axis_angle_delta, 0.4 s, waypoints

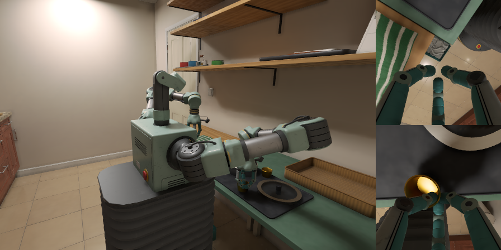R 374 -133 59, 0 0 -100, -57 -82 0, 1, tips 0 -10 147, 7 4 146, -6 4 146. L 364 294 180, 0 0 -100, -49 -87 0, 12, tips 0 14 147, 12 -7 147, -12 -7 147. Base. Camera -269 -699 546, 49 84 -24, 86 -51 1

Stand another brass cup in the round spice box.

right position: 0.2 0.3 5.6; rotation: -0.14 0.00 0.99 0.3; gripper: 0.0; thumb: 0.0 0.8 -0.4; index: -0.9 -0.6 -0.5; middle: 0.5 -0.7 -0.5
left position: 0.0 0.0 0.0; gripper: 1.2; thumb: 0.0 -0.1 0.0; index: 0.0 0.0 0.0; middle: 0.0 0.0 0.0
base: 0.0 0.0 0.0
